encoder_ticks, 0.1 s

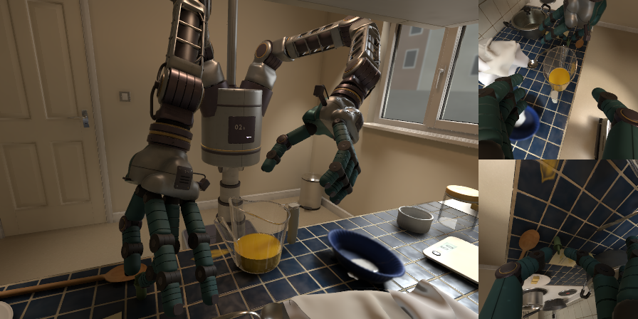R joints 8 71 -22 57 -21 30 -23, 934 -511 66, 27 -28 -92, 89 44 12, 26, tips 0 -29 232, 37 156 214, 0 26 234, -37 159 211. L joints 18 71 38 77 -24 26 29, 875 -133 198, 23 -67 -70, -95 -32 0, 165, tips 0 98 232, 37 -95 235, 0 -95 235, -37 -95 235. Torso joints 338. Camera 1373 -493 401, -89 36 -28, 36 93 3
2139,2856,1795,2695,1806,2388,1790,26,0,-29,232,37,156,214,0,26,234,-37,159,211,2257,2858,2477,2925,1774,2349,2373,165,0,98,232,37,-95,235,0,-95,235,-37,-95,235,338

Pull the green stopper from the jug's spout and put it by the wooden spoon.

2139,2855,1795,2695,1806,2389,1790,30,0,-32,232,37,162,208,0,29,234,-37,163,207,2257,2858,2477,2925,1774,2349,2373,166,0,99,232,37,-95,235,0,-95,235,-37,-95,235,338
